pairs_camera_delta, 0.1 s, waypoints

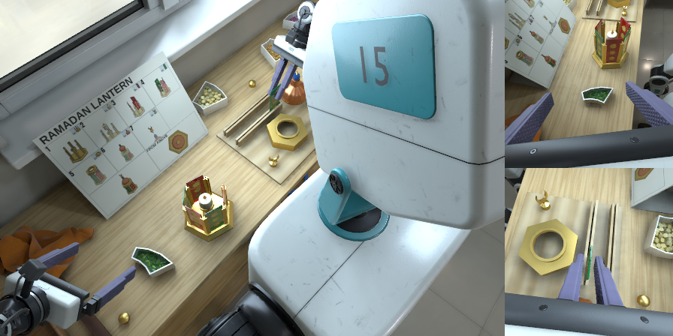R 74 -241 1151, -36 77 53, -74 -58 34, 19. L -314 194 738, 25 -16 96, 93 32 -19, 128. Base. Camera 978, 0 -51 -86

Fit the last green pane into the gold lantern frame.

R: position x=+0 y=-1 z=-1 rotation rx=+0.1 ry=+0.1 rz=+0.0 grip=-19 | L: position x=+1 y=+0 z=+0 | base forward=+0 left=+0 turn_left=+0.0
